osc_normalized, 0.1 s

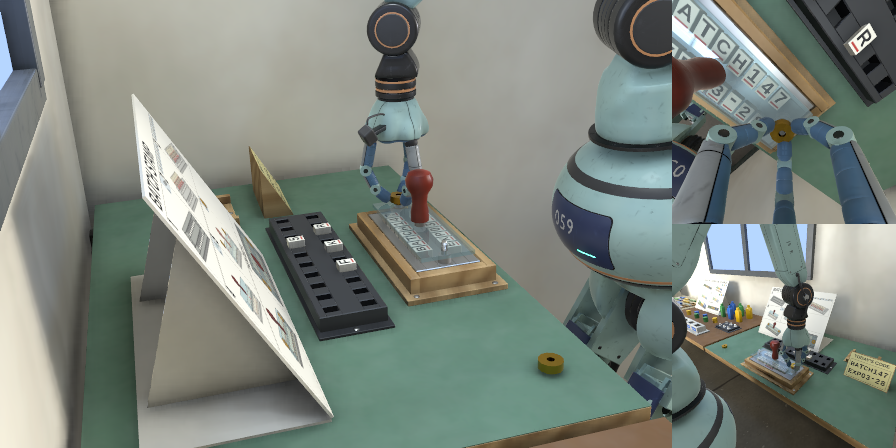R 311 -116 886, 1 0 -100, 19 -98 0, 21, tips 0 -21 147, 15 9 146, -14 9 146. Base. Camera 741 941 1307, -27 -88 -38, -95 32 -5

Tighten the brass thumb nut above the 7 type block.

[-0.003, 0.000, 0.000, 0.001, 0.000, -0.322, 0.92, 0.000, 0.000, 0.000, 0.000, 0.000, 0.000, 0.000, 0.000, 0.000, 0.000, 0.000, 0.000]
